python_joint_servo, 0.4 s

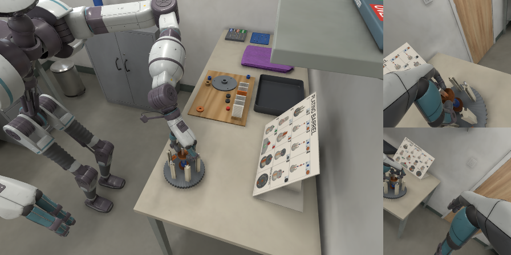R joints 26 66 36 129 72 -98 23, 516 -496 339, 0 0 -100, 100 0 0, 119, tips 21 -14 152, 30 130 154, 6 130 155. L joints 123 25 -111 104 55 -52 72, 731 -92 119, -2 -3 -100, -91 41 1, 20, tips 27 -30 133, 25 -86 136, 9 -56 79. Torso joints 443. Base. Camera 915 -585 844, -20 65 -73, 96 27 -2
right.servo_j([0.454, 1.152, 0.623, 2.247, 1.265, -1.713, 0.402])
right.gripper.move(0.119)
right.move_thumb(0.021, -0.014, 0.152)
right.move_index(0.030, 0.130, 0.154)
right.move_middle(0.006, 0.130, 0.155)
left.servo_j([2.154, 0.434, -1.937, 1.823, 0.966, -0.910, 1.263])
left.gripper.move(0.020)
left.move_thumb(0.027, -0.030, 0.133)
left.move_index(0.025, -0.086, 0.136)
left.move_middle(0.009, -0.056, 0.079)
torso.move(0.443)
base.move(0.000, 0.000, 0.000)

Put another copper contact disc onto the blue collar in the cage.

right.servo_j([0.455, 1.153, 0.625, 2.247, 1.266, -1.714, 0.402])
left.servo_j([2.098, 0.421, -1.960, 1.800, 0.887, -0.888, 1.303])
left.gripper.move(0.004)
left.move_thumb(0.027, -0.050, 0.125)
left.move_index(0.029, -0.067, 0.127)
